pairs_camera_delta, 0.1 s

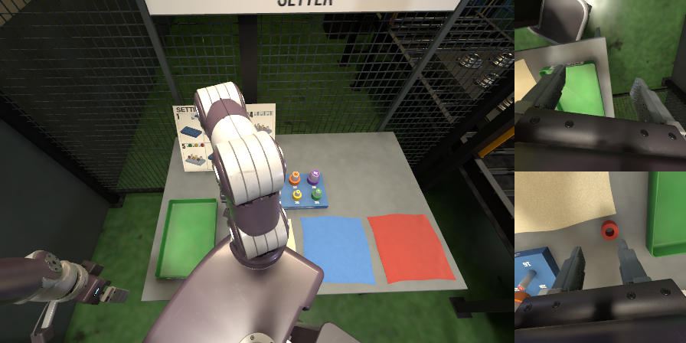R -77 128 871, 1 53 85, -100 3 -1, 48. L -381 295 570, -1 54 84, -95 -26 15, 94. Base. Head -57 57. Camera 901, 0 -54 -84

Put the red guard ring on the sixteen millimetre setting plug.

R: position x=-19 y=+11 z=+10 rotation rx=-0.1 ry=-0.6 rz=+0.3 | L: position x=+0 y=+0 z=+0 | base forward=+0 left=+0 turn_left=+0.0
